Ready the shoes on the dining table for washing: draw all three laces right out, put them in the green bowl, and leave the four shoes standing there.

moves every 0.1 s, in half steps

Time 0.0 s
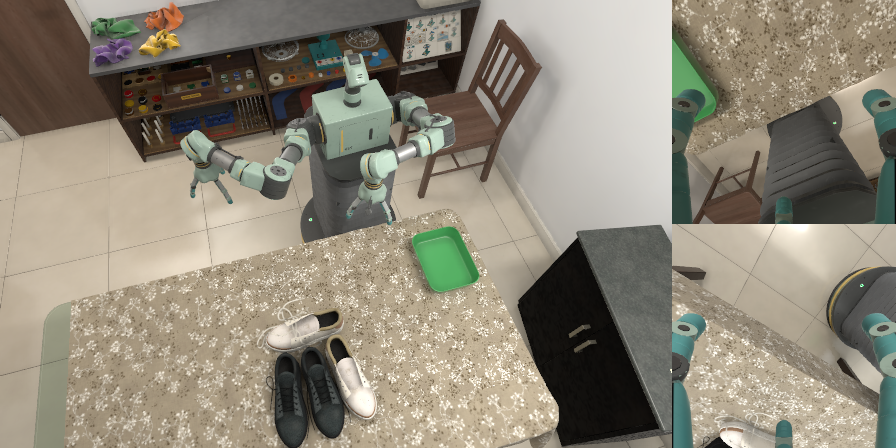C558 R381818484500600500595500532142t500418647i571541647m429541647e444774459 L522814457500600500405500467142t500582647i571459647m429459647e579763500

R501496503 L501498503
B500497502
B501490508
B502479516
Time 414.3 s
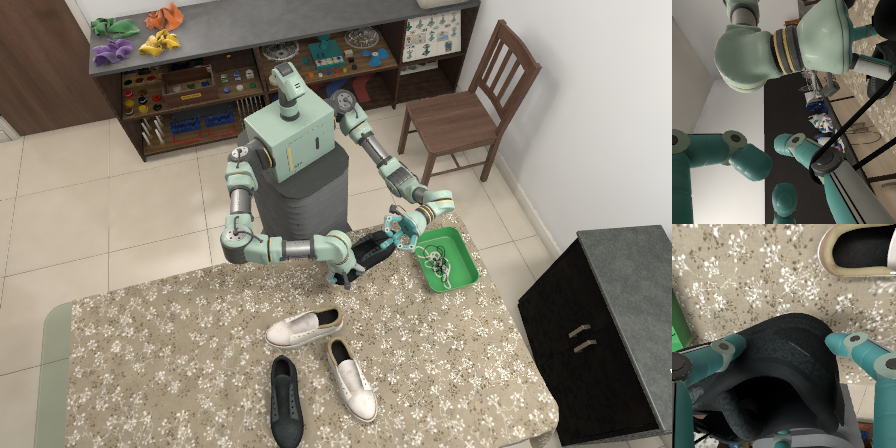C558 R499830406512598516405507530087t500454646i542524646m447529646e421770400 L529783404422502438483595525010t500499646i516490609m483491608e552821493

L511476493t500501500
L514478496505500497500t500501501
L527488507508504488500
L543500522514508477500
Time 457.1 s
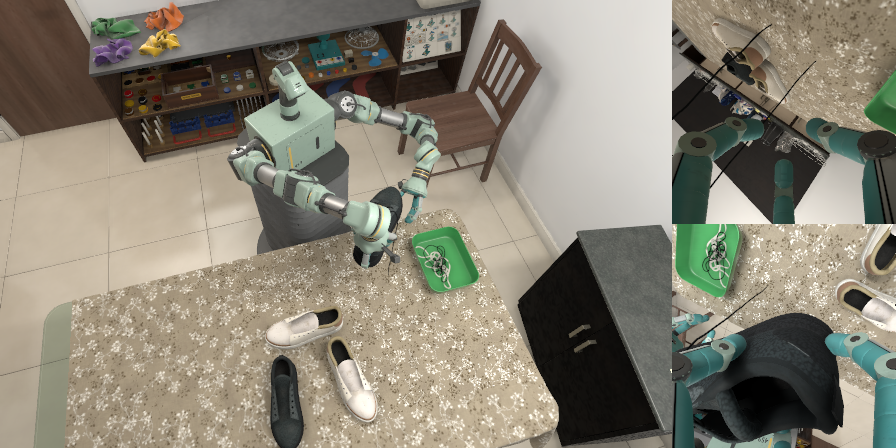C558 R518774398506597522403510480087t500454646i542525646m447529646e467745430 L554829457465551421544583534043t500531647i525485647m476486647e579828567

Lt500498500i501500500
L496496501
Lm498499500
hold
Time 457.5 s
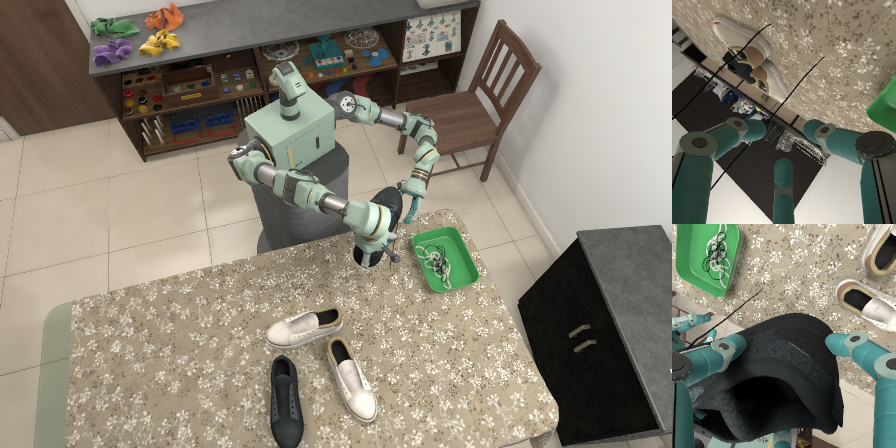C558 R518774398506597522403510480087t500454646i542525646m447529646e467745430 L553829456465550421544584533040t500528647i524486647m476486647e579828567

hold
hold
hold
hold
L488508486494520467500
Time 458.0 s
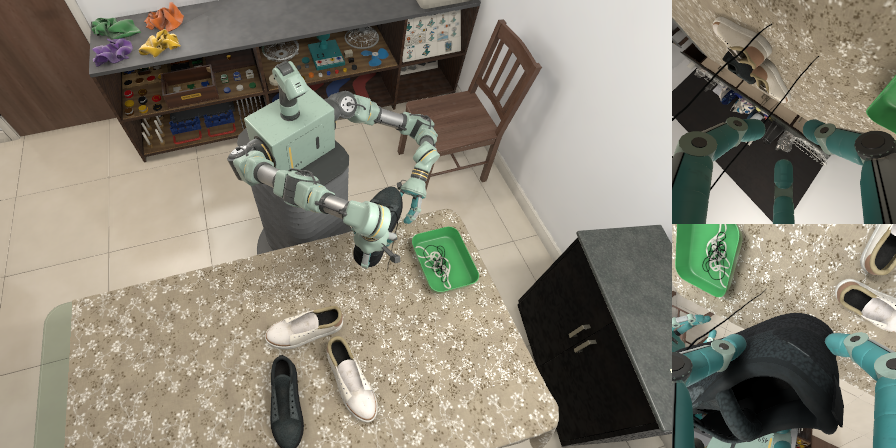C558 R518774398506597522403510480087t500454646i542525646m447529646e467745430 L553829456465550421544584533040t500528647i524486647m476486646e579828567

L481520469488542433500
L473530453481560403500
Rt499524494i476487494m537477492 L469534448479570390500
L469534446480576386500
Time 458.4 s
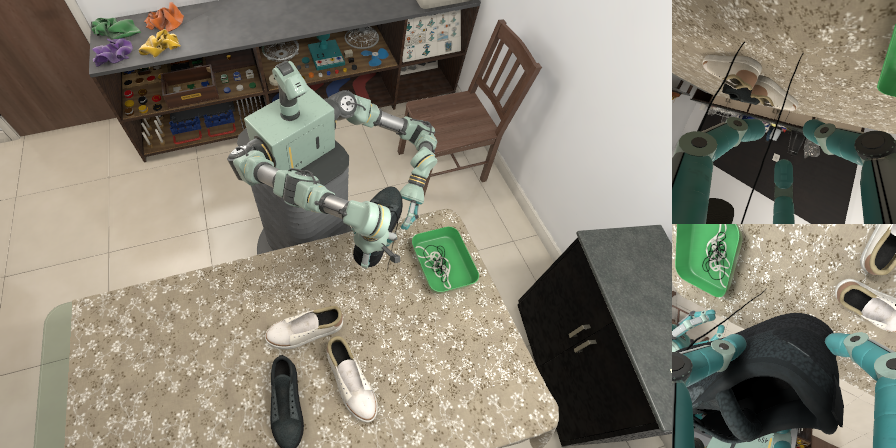C558 R518774398506597522403510480087t500454646i542525646m447529646e467745430 L551832452467556424573566517040t500528647i524486647m476486646e579829558

L467534445480580386500
L467534445484586388500
L467536445487588391500e484500400
L469534448490590396500
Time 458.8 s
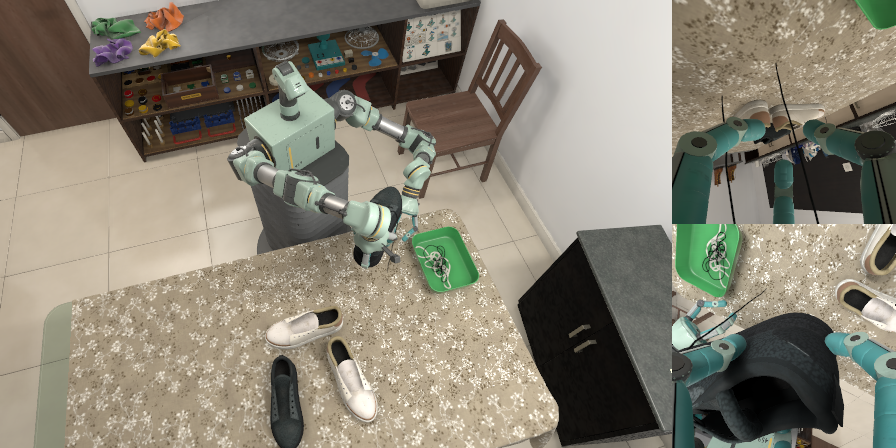C558 R518774398506597522403510480087t500454646i542524646m447529646e467745430 L547839444472567431596515476040t500528647i524486647m476486646e578829544

L470532450491584405500
L478522464494562429500
hold
L492502493498516480500
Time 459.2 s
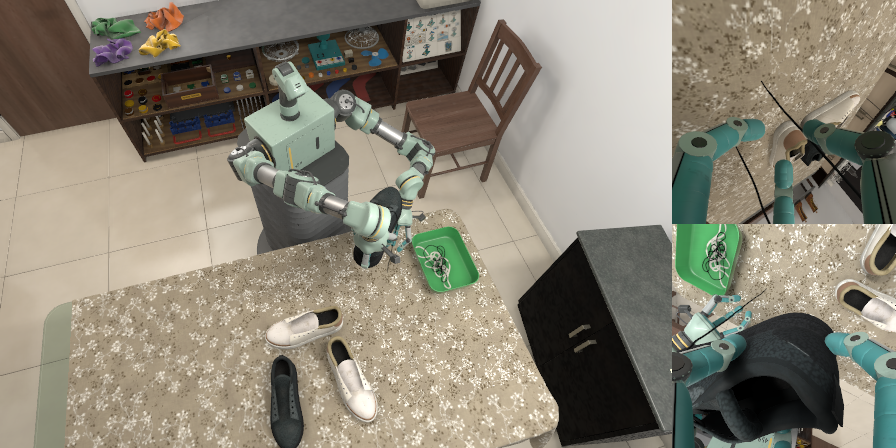C558 R518775398506597522403510480087t500454646i542524646m447529646e467745430 L543844437479576438575472440040t500528647i524486647m476486646e575828534

hold
hold
hold
L497498484t500497500i498501500m502502500
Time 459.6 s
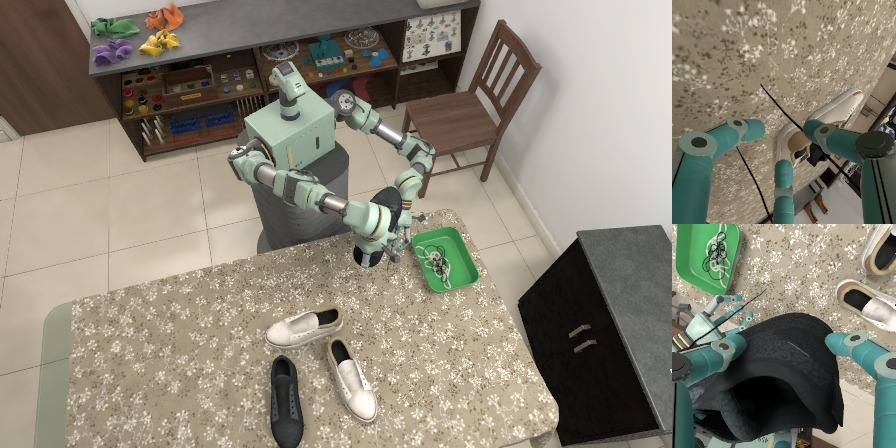C558 R518774398506597522403510480087t500454646i542524646m447529646e467745430 L543844436480576439571468437040t500528647i524486647m476486646e575828533

L495498469t500495499i493504498m506504498
Rt499524494i475489494m537476491 L493498456t500498500i498501500m502501500
L490496453t500494498i493504497m507504498
L486496453t500501501i502499501m499499501
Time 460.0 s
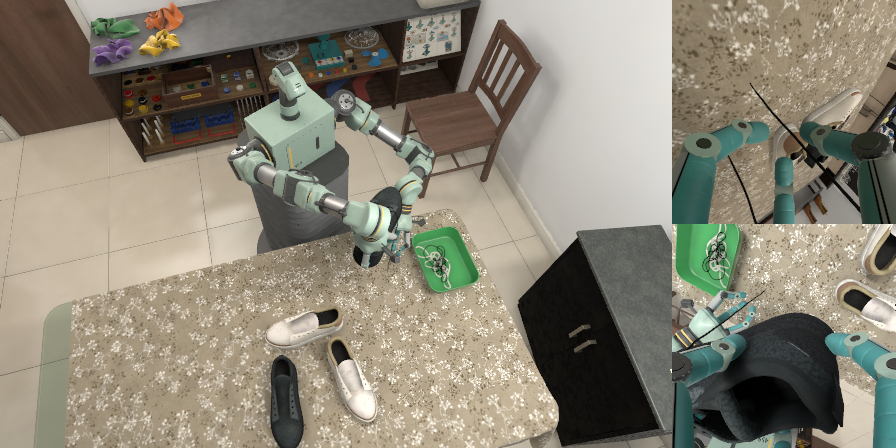C558 R518774398506597522403510480087t500454646i542524646m447529646e467745430 L543844431480577439571468437031t500524646i520489646m480488646e574828528

Rt499524494m536476492 L484496457t500502501m498499501
L486496470t500503501
hold
hold
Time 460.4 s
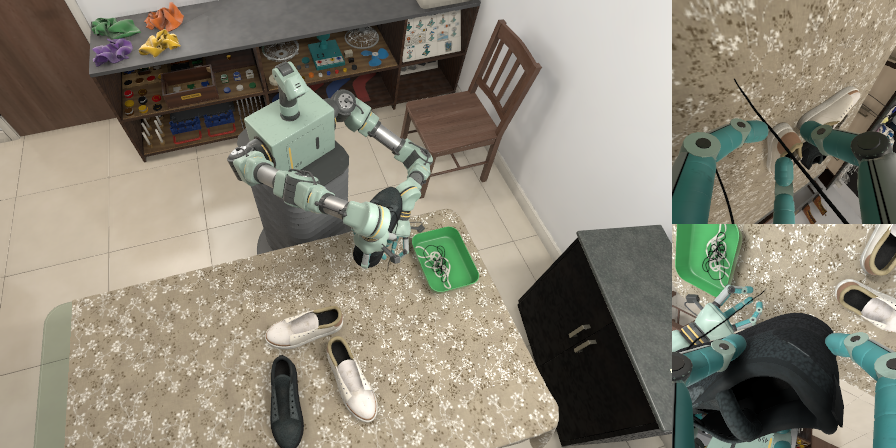C558 R518774398506597522403510480087t500454646i542525646m447529646e467745430 L541844425480577439571468437034t500525647i522488647m478488646e571827523

Lt500495500i496502500m503502500
Li495503500m504502500
Lt500495500m504502500
L497498501t500495500i495503500m504502500
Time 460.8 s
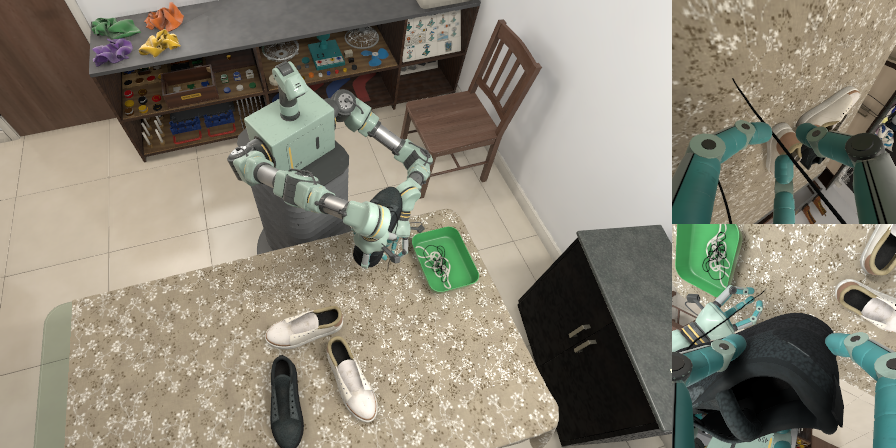C558 R518774398506597522403510480087t500454646i542525646m447529646e467745430 L541844425480576439571468437026t500520647i518490647m481489647e571827523

Lt500495500i495503500m504503500
Lt500495500i495503500m504503500
Lt500495500i495503500m504503500
Lt500495500i495503500m505502500
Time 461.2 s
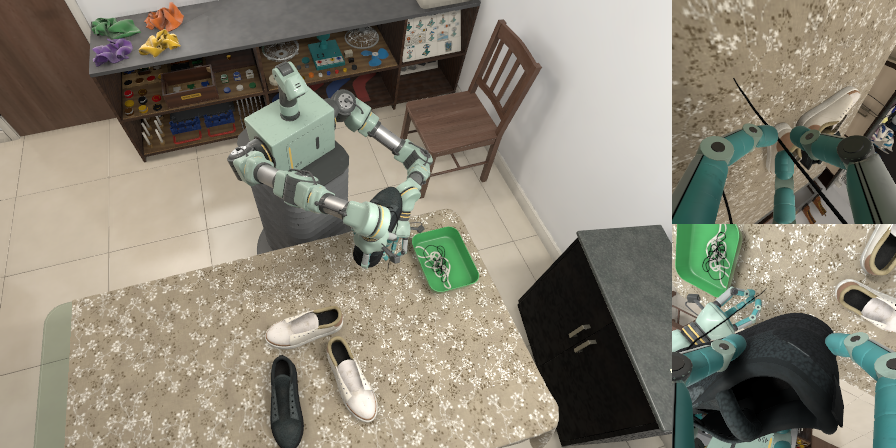C558 R518774398506597522403510480087t500454646i542525646m447529646e467745430 L541844425480576439571468437014t500514647i513493647m486492647e571828523

Lt500495500i495503500m505502500
Lt500495500i494503500m505502500
Lt500495500i494503500m505503500
Lt500495500i494503500m505503500
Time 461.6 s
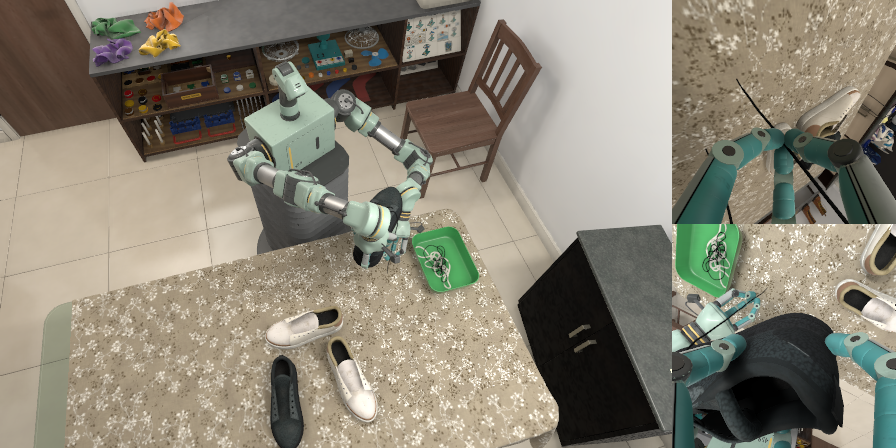C558 R518774398506597522403510480087t500454646i542525646m447529646e467745430 L541844425480576439571468437003t500509647i507496647m491494647e571828523

Lt500494499i494504499m505503499
Lt500493499i494504498m506504499
Lt500493499m507505499
Lt500496498m504503498
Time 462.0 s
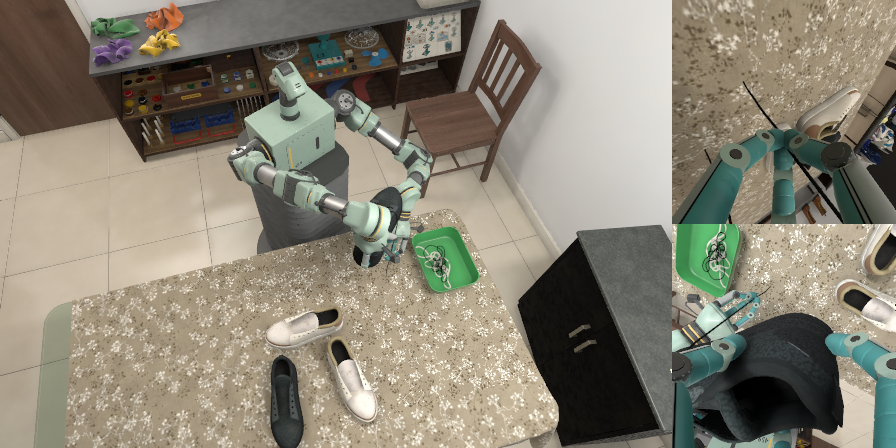C558 R518774398506597522403510480087t500454646i542525646m447529646e467745430 L541844425480576439571468437000t500507649i505497649m492495649e571828523

Lt500486492i482510489m516510489
Lt500476485i472516478m527516478
Lt500470480i466520469m534520470
Lm533519471
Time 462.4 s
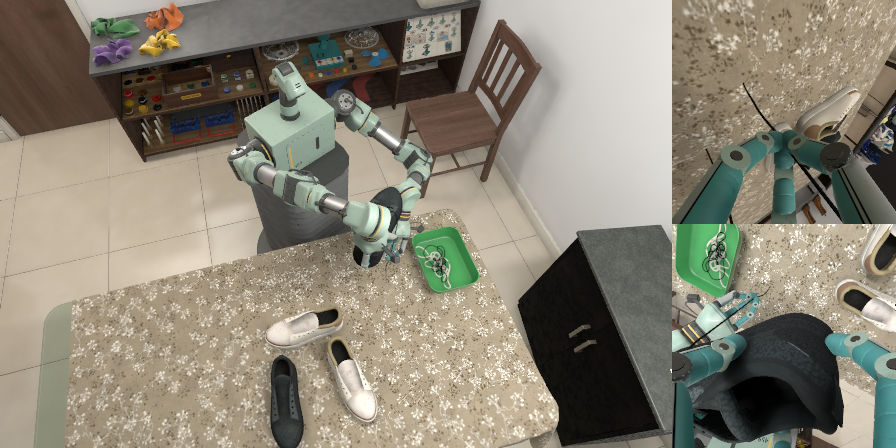C558 R518774398506597522403510480087t500454646i542525646m447529646e467745430 L541844425480576439571468437000t500505648i503496649m494497648e571828523

hold
Lt500473481
hold
hold
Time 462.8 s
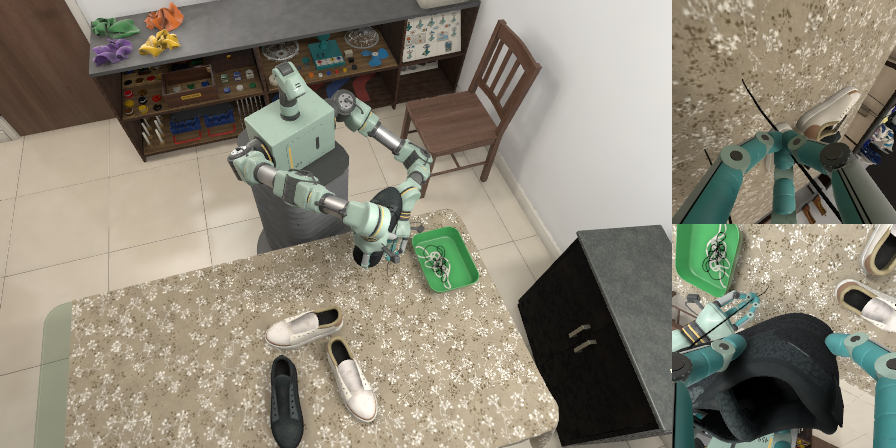C558 R518774398506597522403510480087t500454646i542525646m447529646e467745430 L541844425480576439571468437000t500505648i504495649m494496648e571828523

hold
hold
L499498502
hold
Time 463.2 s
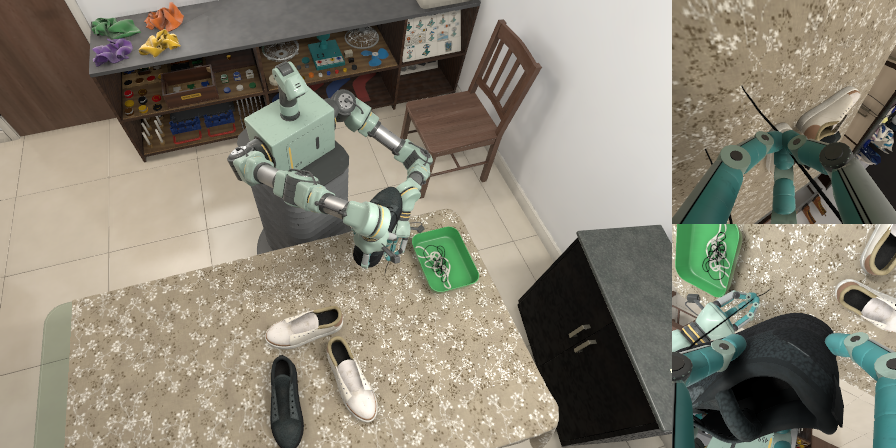C558 R518774398506597522403510480087t500454646i542525646m447529646e467745430 L541844425480576439571468437000t500505648i504495649m494496648e571828523

hold
hold
L499492491508474521500
Rt499524494i476487494m537477492 L495488482515448545500e491498476
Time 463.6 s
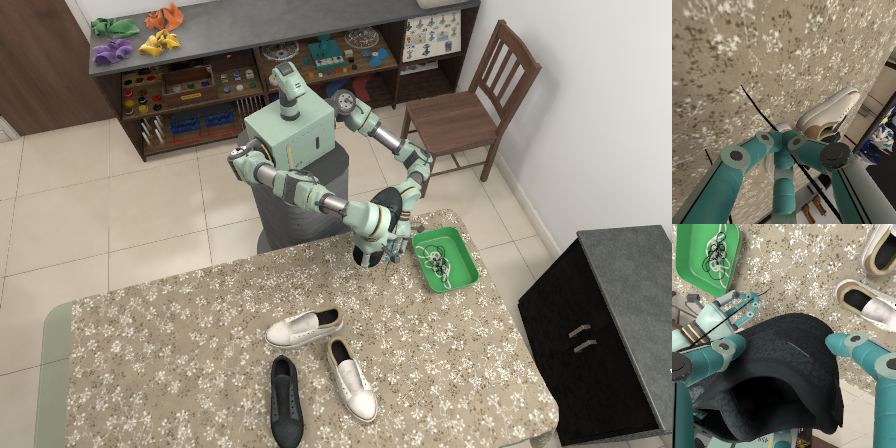C558 R518774398506597522403510480087t500454646i542525646m447529646e467745430 L541844425480577439572469438000t500505648i504495649m494496648e571828523

Re497502497 L494482473521424564500e488494467
L495478469520414574500
L504466461508412585500
L515452454490414596500
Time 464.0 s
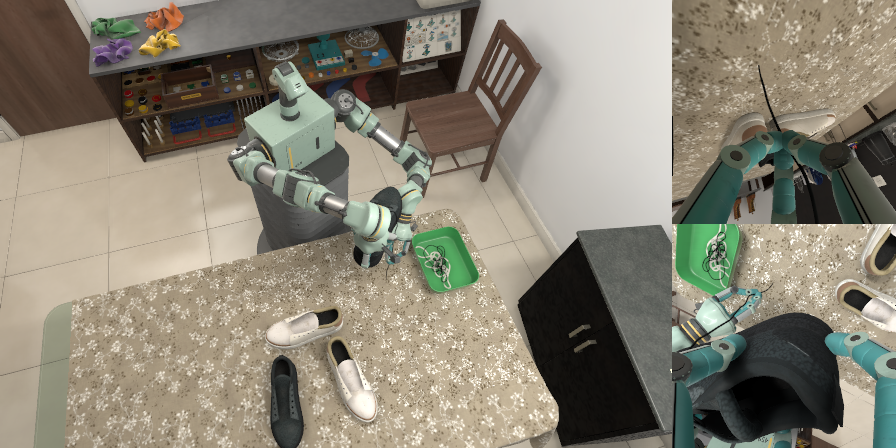C558 R518774398506597522403510480087t500454646i542524646m447529646e467745430 L541842421479576438594499466000t500505648i504495649m494496648e570827519

L525440449476418606500
L531434449469424614500
L536430448468434620500e453578510
L537428451468442626500e443578501
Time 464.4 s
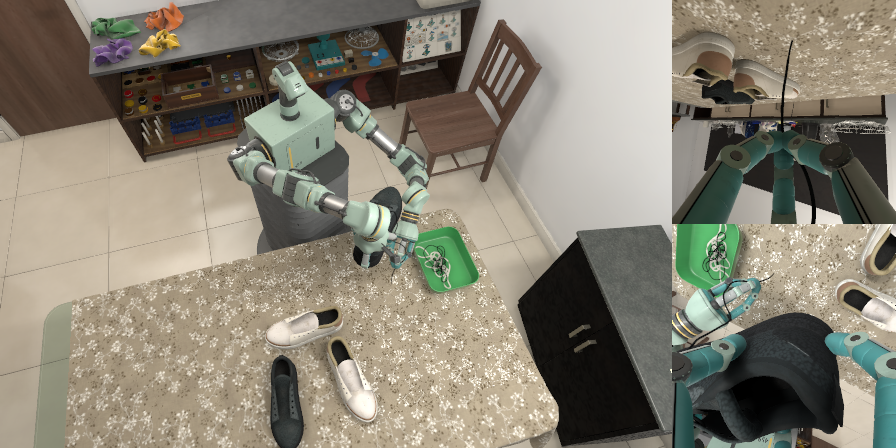C558 R518774398506597522403510480087t500454646i542524646m447529646e467745430 L544834413473556421587548504000t500505648i504495649m494496648e566835521

Rt499524494i475488495m537476492 L538428453470454631500e439572489
Re497506497 L539426456473462634500
L543418464487470630500
L549410472501476626500
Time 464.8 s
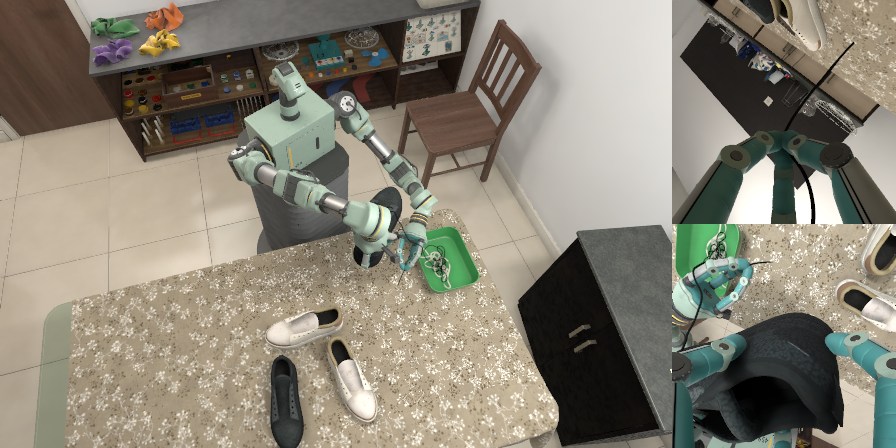C558 R518775398506597522403510480087t500454646i542524646m447529646e467745430 L549822405468522408536593509000t500505648i504496649m494496648e558845519

L552400477515482623500
L553396479522488621500
L552396481524492621500
L552396481524494621500
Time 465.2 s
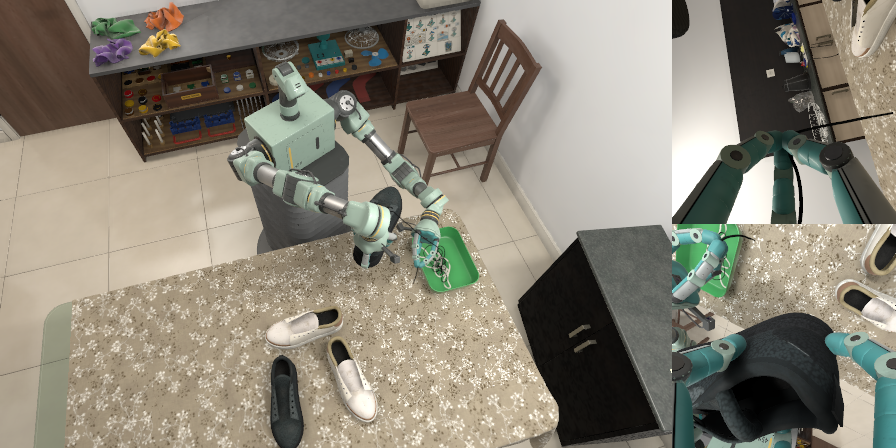C558 R518774398506597522403510480087t500454646i542524646m447529646e467745430 L557808401468507405472595516000t500505648i504496649m494496648e560838515

L552396481526496622500
R489502507e490502493 L550400482524498615500
R482510505503502499500e454490473 L537426489518500586500
R472520503503506497500e419484451
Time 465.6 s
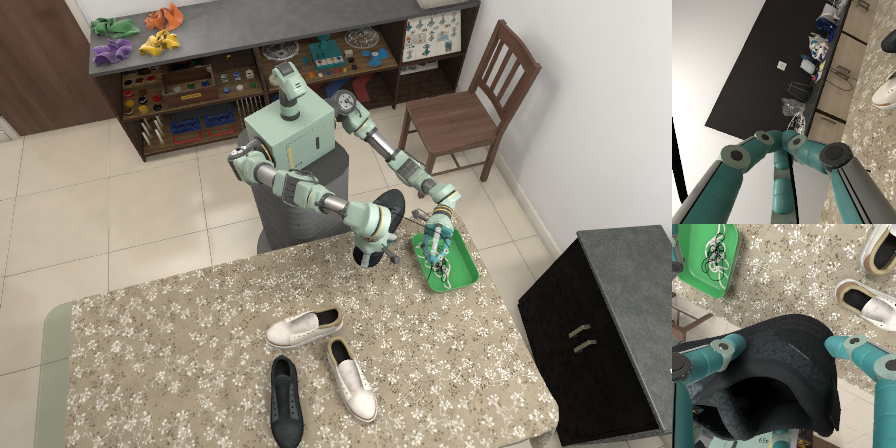C558 R518775397505597522402510481087t500454646i540526646m446527646e466745429 L565793398468499405423559525000t500505648i504496649m494496648e563829510

R455536502506510496500t499525494i481485495m540478490 L510482503505500525500
R443550501507514492500t499525494i485484496 L501492509
R429566498508518488500t499526494i486483496m539480491 L496492518501496504500
R419578497509522486500 L493486527502490501500e505510516
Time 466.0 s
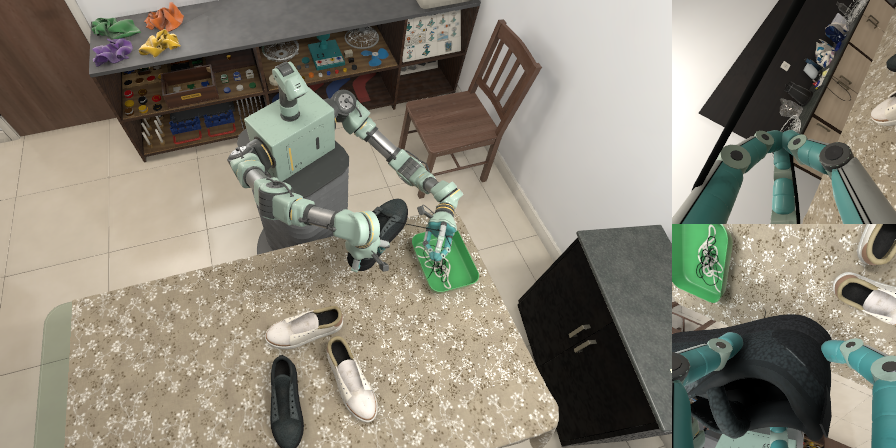C558 R512782396509597523401511490084t500451646i535525646m446524646e447743418 L567789398470497405415545526000t500505648i504496649m494496648e564828511

R409590496509526484500 L485476539499482502500e505520525
R404596496509528484500t499528494i487483496m539483492 L473464550497472503500e500530527
R403600496509528484500t499529494i490483496 L456458557487464506500e477556520
R404600496509528486500t499529494i491488497m537483492 L438454562478460510500e441580500
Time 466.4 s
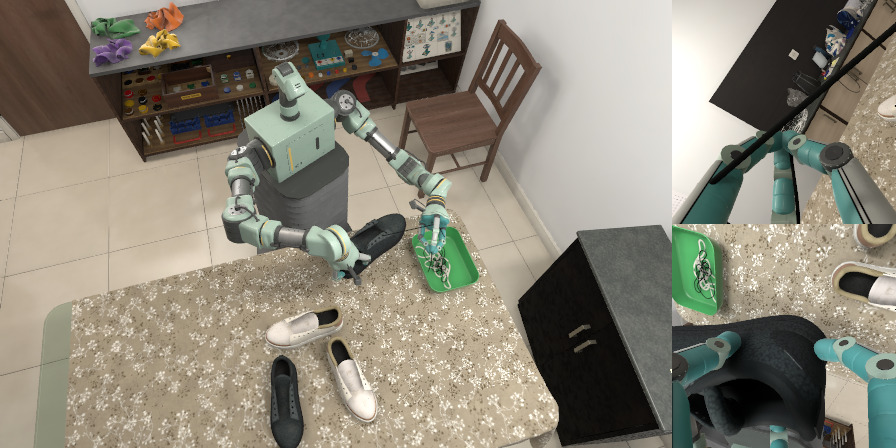C558 R500796395519595524402518507081t500449647i533518645m447524646e423753406 L563785403482496402412545514000t500505648i504496649m494496648e564833515

R406600497508526488500 L423456561465458512500
R411600496508526488500 L412464558455460515500
R421592498508526488500t499529493i487493497m534476491 L404478549451466514500
R433582499507526490500t499524493i484498497m533472490 L407490541450472513500
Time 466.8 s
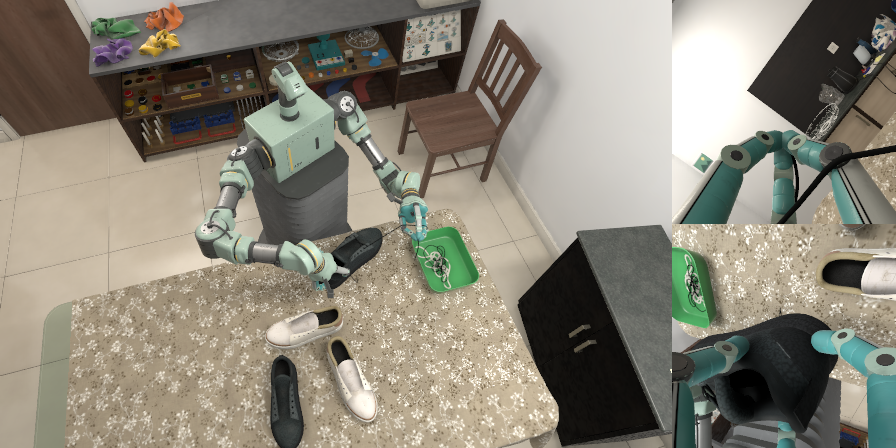C558 R488810394527593524405523520077t500457646i538513645m453531646e403765402 L553780410500480402409541491000t500505648i504496649m494496648e545849510

R449560500507520492500t499523493i483500497m532471490 L429494532459480510500
R469536505t499523494i483500497m529472492 L457498524471486505500
Rt499522494m526473493 L482496515
R496504505
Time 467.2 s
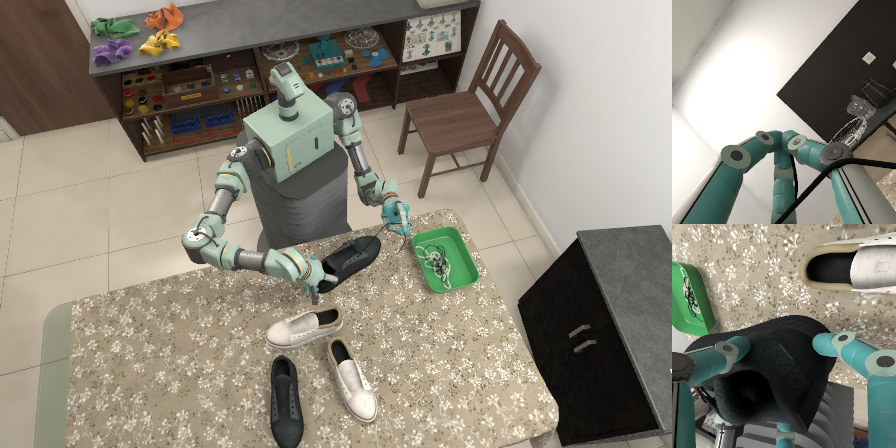C558 R480819393534591524408526530076t500458646i537516646m452530646e394772402 L543779414512461409409533474000t500505648i504496649m494496648e526859508

Rt499522494i484499497m528472493 L500496506497500501500
Rt499522494i485499497m530472492
hold
Rt499522494i486499497m530474493
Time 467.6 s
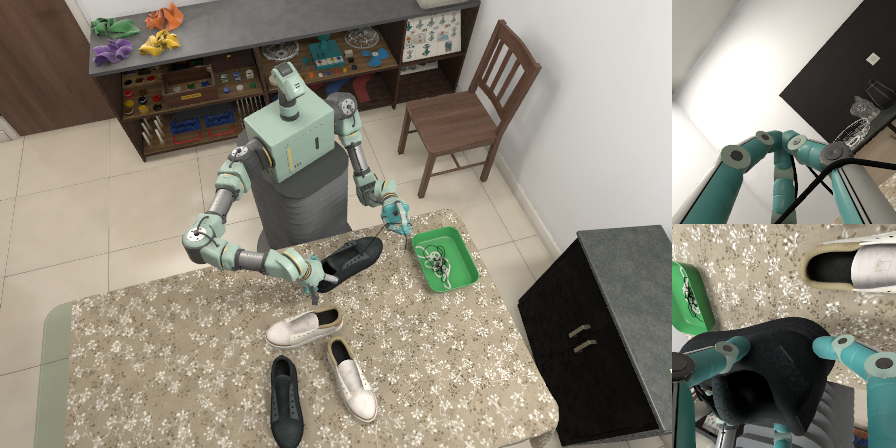C558 R480820393534591524408526530077t500458646i534517646m448528646e394772402 L543779414513459410409532473000t500505648i504496649m494496648e525860508

hold
hold
hold
hold
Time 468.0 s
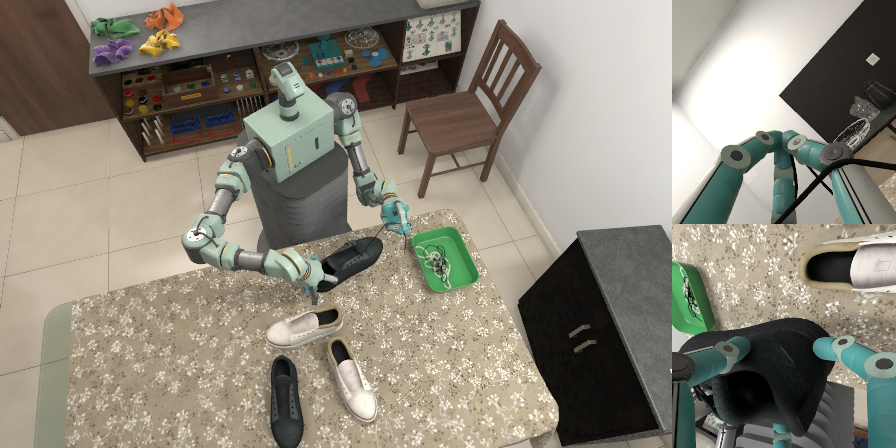C558 R480820393534591524408526530077t500458646i534518646m448528646e394772402 L542779414513459410409532473000t500505648i504496649m494496648e525860508

hold
hold
Rt499521494i486500497m531473493
hold
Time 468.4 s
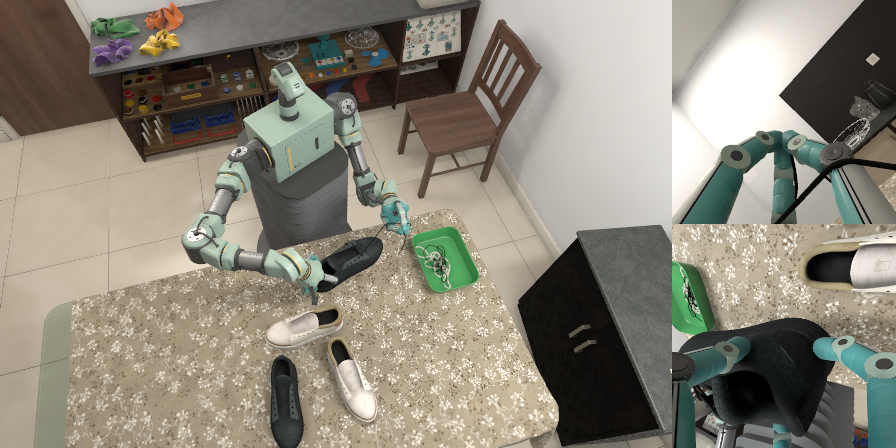C558 R480820393534591524408526530077t500458646i533518646m447528646e394772402 L543779414513459410409532473000t500505648i504496649m494496648e525860508

hold
hold
hold
hold
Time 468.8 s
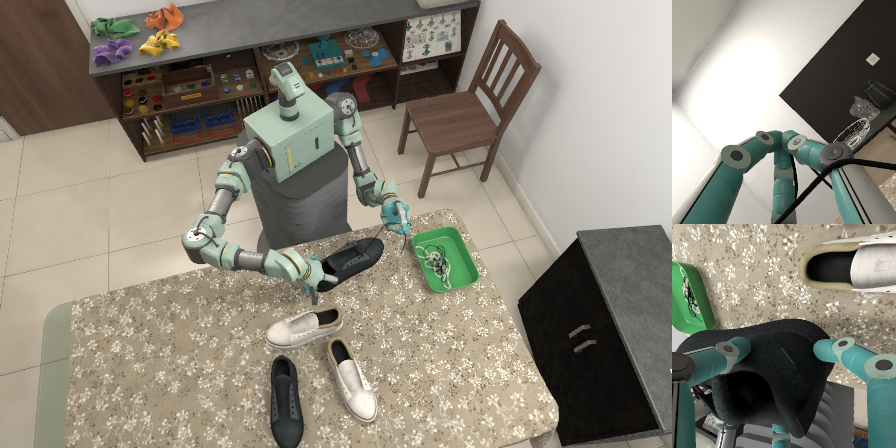C558 R480820393534591524408526530077t500459646i532519646m446527646e394772402 L543779414513459410409532473000t500505648i504496649m494496648e525860508

hold
hold
hold
hold
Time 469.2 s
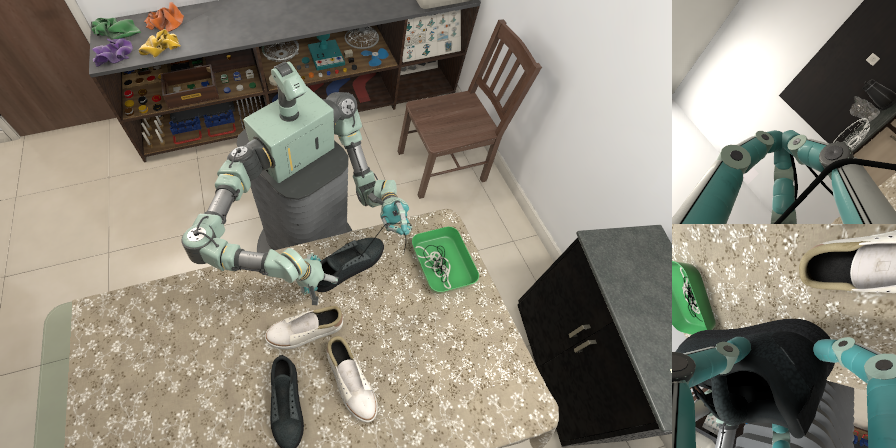C558 R480820393534591524408526530077t500459646i532519646m446527646e394772402 L543779414513459410409532473000t500505648i504496649m494496648e525860508

hold
hold
hold
hold
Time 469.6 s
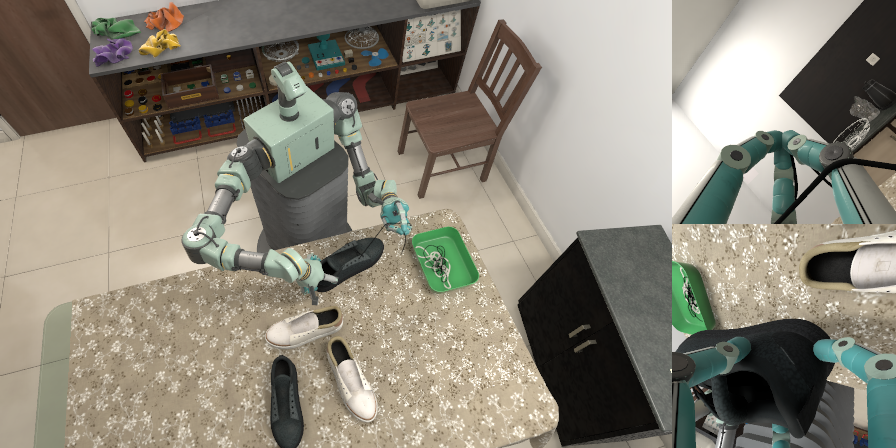C558 R480820393534591524408526530077t500459646i532519646m446527646e394772402 L543779414513459410409532473000t500505648i504496649m494496648e525860508

hold
hold
Rt499520494i487499497m531474493
hold
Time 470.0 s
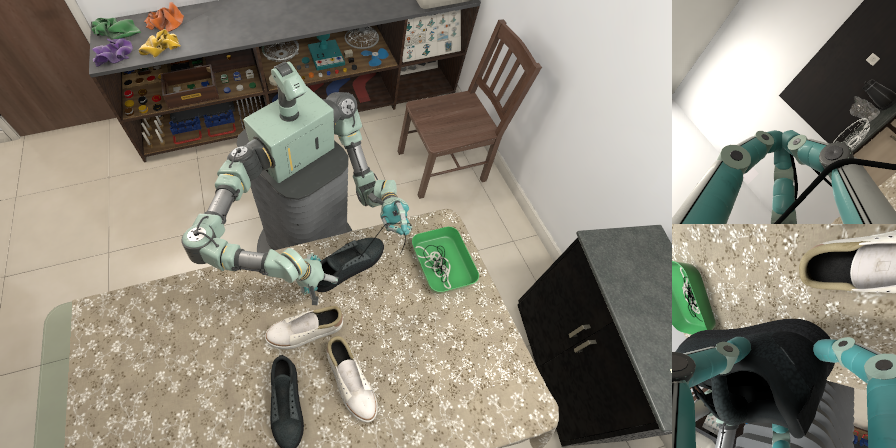C558 R480820393534591524408526530077t500459646i532520646m446527646e394772402 L543779414513459410409532473000t500505648i504496649m494496648e525860508

hold
hold
hold
hold
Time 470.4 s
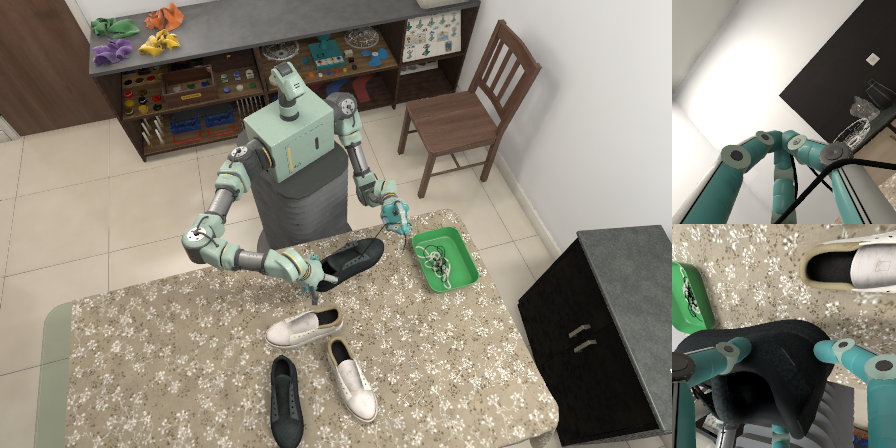C558 R480820393534591524408526530077t500459646i531520646m445527646e394772402 L543779414513459410409532473000t500505648i504496649m494496648e525860508

hold
Rt499519495m533474493
hold
hold
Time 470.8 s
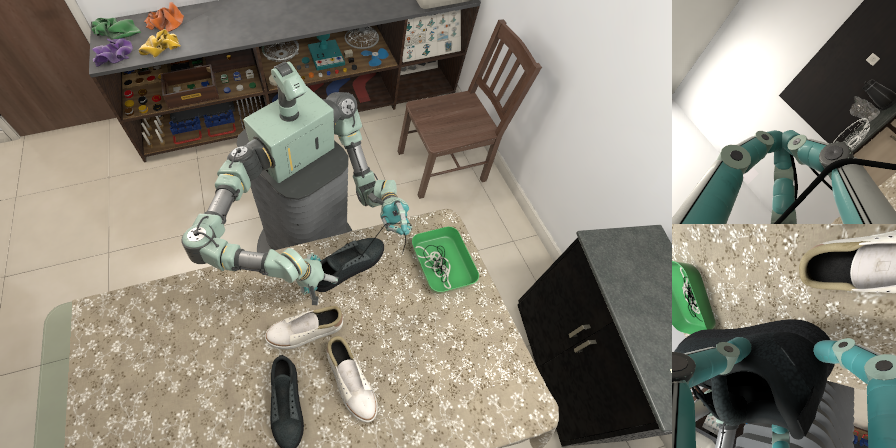C558 R480820393534591524408526530077t500459646i531520646m445527646e394772402 L543779414513459410409532473000t500505648i504496649m494496648e525860508

hold
hold
hold
hold
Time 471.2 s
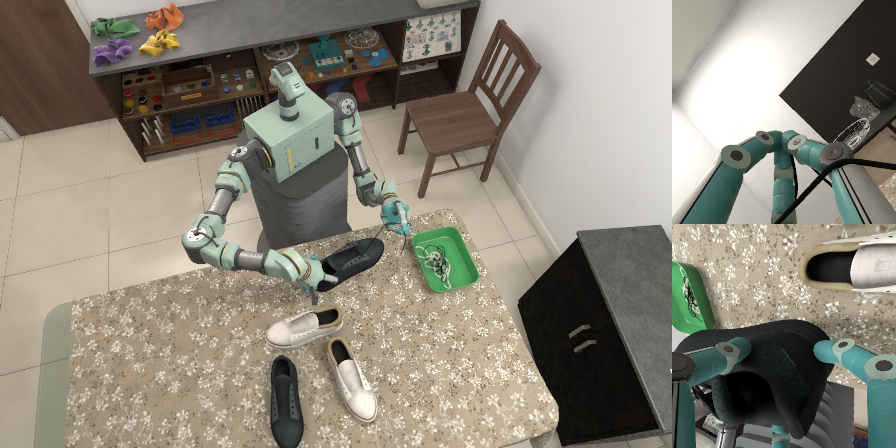C558 R480820393534591524408526530077t500459646i531520646m445527646e394772402 L543779414513459410409532473000t500505648i504496649m494496648e525860508

hold
hold
hold
hold
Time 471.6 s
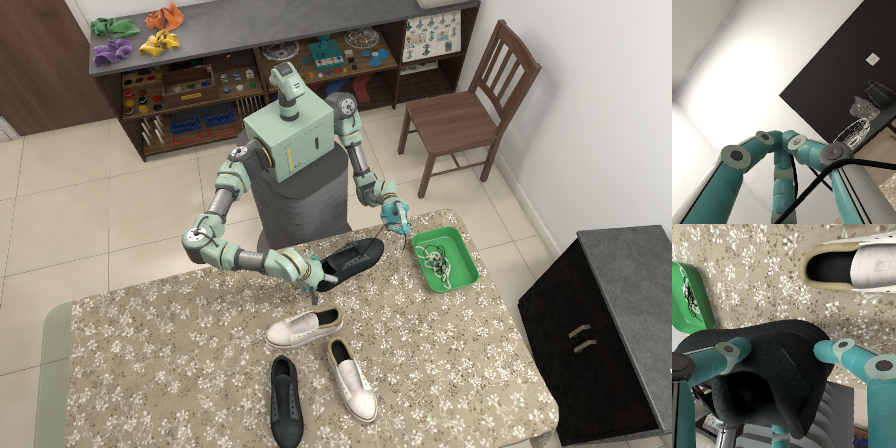C558 R480820393534591524408526530077t500459646i531520646m445527646e394772402 L543779414513459410409532473000t500505648i504496649m494496648e525860508

hold
hold
hold
hold
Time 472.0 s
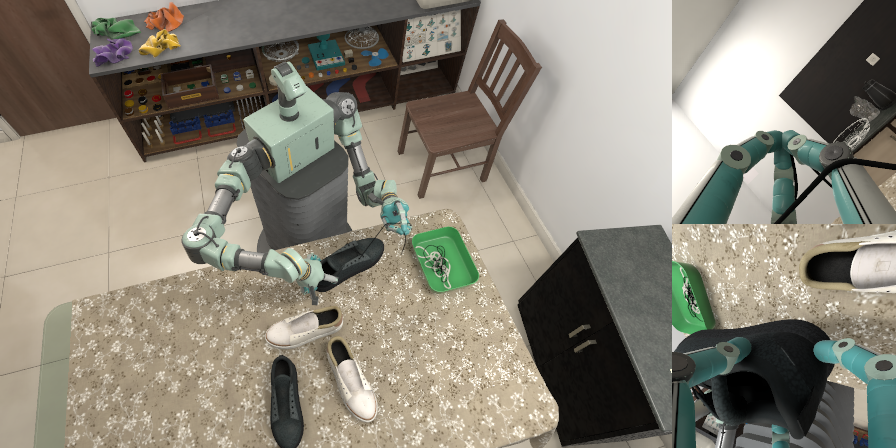C558 R480820393534591524408526530077t500459646i531520646m445527646e394772402 L543779414513459410409532473000t500505648i504496649m494496648e525860508

hold
hold
hold
hold
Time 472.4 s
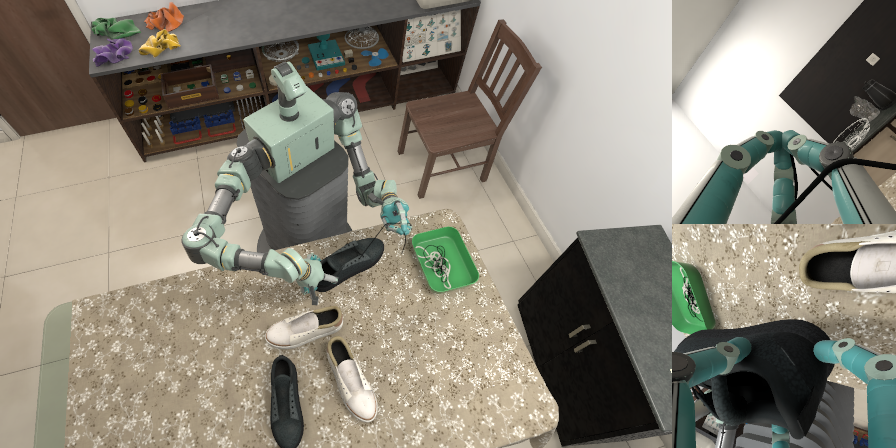C558 R480820393534591524408526530077t500459646i531520646m445527646e394772402 L543779414513459410409532473000t500505648i504496649m494496648e525860508

hold
hold
hold
Rt499519495m533475493
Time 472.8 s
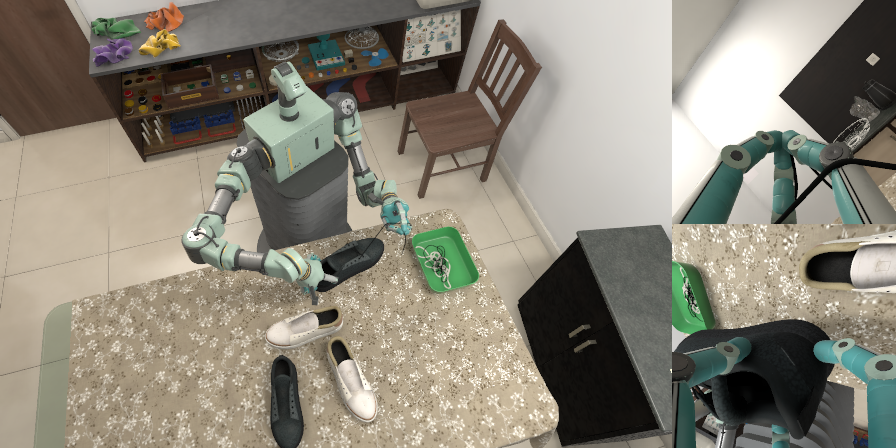C558 R480820393534591524408526530077t500459646i531520646m445527646e394772402 L543779414513459410409532473000t500505648i504496649m494496648e525860508

hold
hold
hold
hold
hold
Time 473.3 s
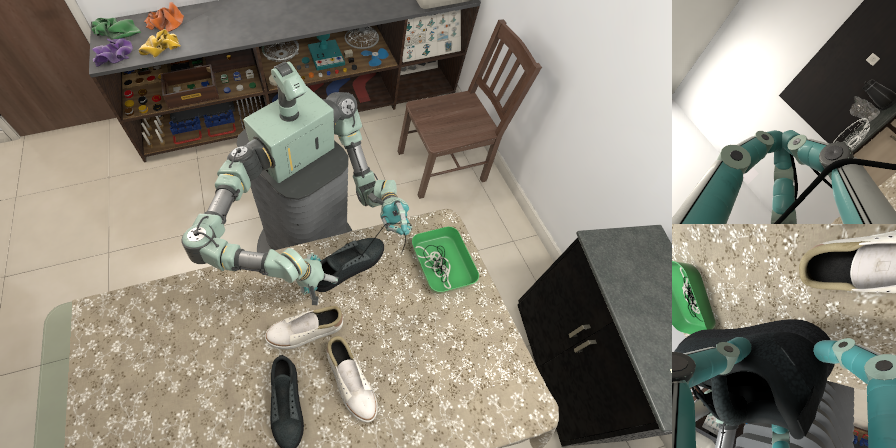C558 R480820393534591524408526530077t500459646i531520646m445527646e394772402 L543779414513459410409532473000t500505648i504496649m494496648e525860508

R497496503 L504494506
R496494501 L510490507503500499500
R494494500 L514486509
R494494500499500502500 L516484509503498497500
